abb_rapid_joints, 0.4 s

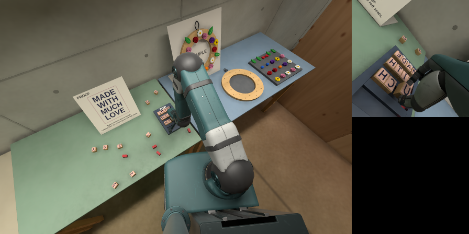R joints -18 64 122 -50 -12, 494 148 58, 17 -8 -98, 88 45 11, 12, tips 15 27 124, 16 65 125, 6 45 63. Torso joints 831. Base. Camera 6 168 945, 48 -4 -87, -8 -100 0
MoveAbsJ [-17.8,64.2,121.9,-50.5,-11.8], vmax, fine, tool0;
g_MoveTo 12.4;
Set_thumb [15.1,27.5,124.0];
Set_index [15.8,65.3,125.3];
Set_middle [6.3,44.5,63.0];
Set_torso [831.2];
Set_base [0.0,0.0,0.0];

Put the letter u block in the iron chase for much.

MoveAbsJ [-17.9,66.1,121.0,-51.7,-11.3], vmax, fine, tool0;
g_MoveTo 0.0;
Set_thumb [16.1,39.9,120.9];
Set_index [17.3,53.3,122.1];
Set_middle [6.3,44.0,63.7];
